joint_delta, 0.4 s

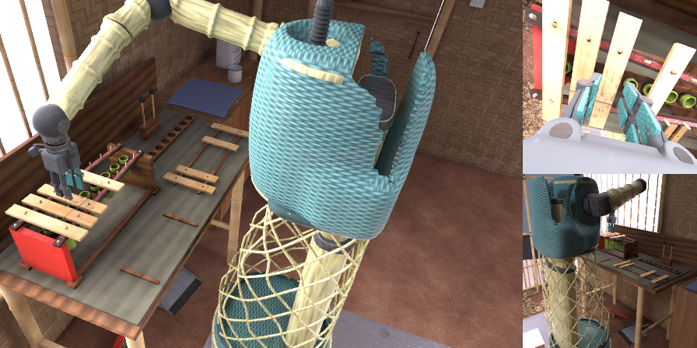R joints 106 -7 62 85 111 63 86, 654 302 244, 0 0 -100, -6 -100 0, 40. Torso joints 829. Base. Camera -58 1007 1084, 16 -75 -64, -95 -28 10

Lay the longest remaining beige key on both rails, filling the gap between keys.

R550562509608499494533510 B500500500
